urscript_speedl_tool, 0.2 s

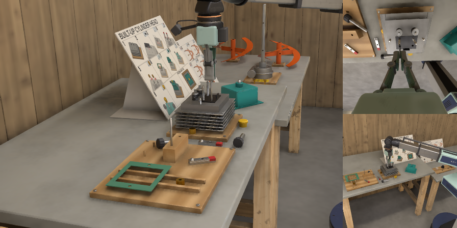R 92 297 1207, 0 100 0, 34 0 94, 4. Base. Camera 446, -1 32 95, 100 4 0

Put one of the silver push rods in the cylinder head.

speedl(in_tool([0.001, -0.001, 0.088, 0.00, 0.00, 0.00]), a=5)
rq_move(254)
set_base([0.000, 0.000, 0.00])
